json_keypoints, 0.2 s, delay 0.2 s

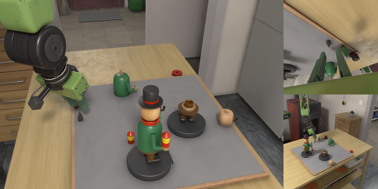R 747 20 875, 35 22 -91, -54 84 0, 29. Camera 576 -571 1319, 44 70 -56, 85 -53 0
{"arm": {"points": [704.5, -6.6, 984.3, 759.6, -0.9, 875.2, 733.5, 40.1, 874.9]}}

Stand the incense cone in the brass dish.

{"arm": {"points": [705.1, -8.3, 959.2, 760.2, -2.6, 850.0, 734.1, 38.5, 849.8]}}
